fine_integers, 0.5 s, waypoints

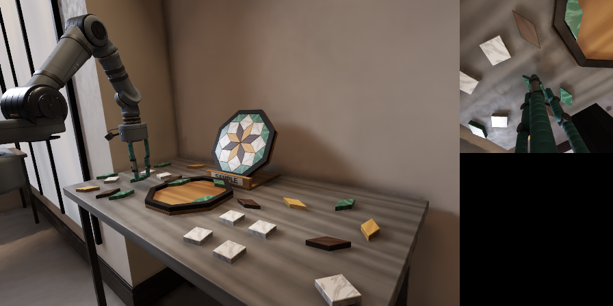R 518 95 51, 1 0 -100, 13 -99 0, 41. Base. Camera 76 -834 317, 70 68 -21, 69 -72 -6
51802,9473,5093,-31322,-2040,-188,4134,0,0,0

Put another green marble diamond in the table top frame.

51529,-845,6916,-30977,-5340,-148,3846,0,0,0
